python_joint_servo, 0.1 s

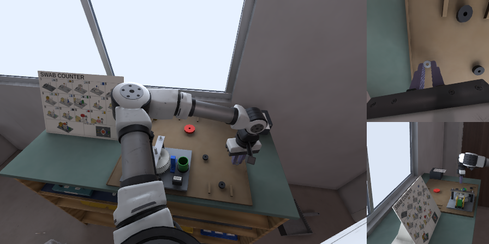R joints -3 103 101 115 83 74 -97, 511 -356 38, 0 0 -100, 22 98 0, 16. Torso joints 620. Base. Head -20 43. Camera 248 -28 596, 68 -25 -69, -34 -94 0
arm.servo_j([-0.056, 1.794, 1.766, 2.004, 1.443, 1.299, -1.688])
arm.gripper.move(0.016)
torso.move(0.620)
base.move(0.000, 0.000, 0.000)
head.move(-0.350, 0.758)

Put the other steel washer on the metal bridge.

arm.servo_j([-0.136, 1.841, 1.703, 2.061, 1.388, 1.327, -1.663])
arm.gripper.move(0.008)
head.move(-0.352, 0.758)
